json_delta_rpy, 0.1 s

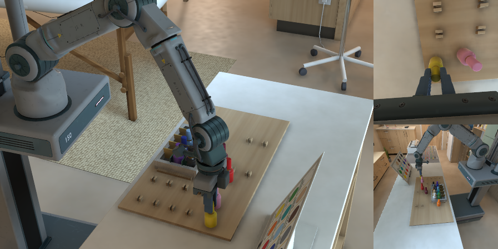R 603 -136 78, 0 0 -100, 10 100 0, 16. Base. Camera 897 -1148 1043, -27 78 -56, 95 31 -3

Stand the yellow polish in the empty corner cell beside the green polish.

{"arm": {"position": {"x": -0.1, "y": -0.2, "z": 4.5}, "grip": 0.00}}
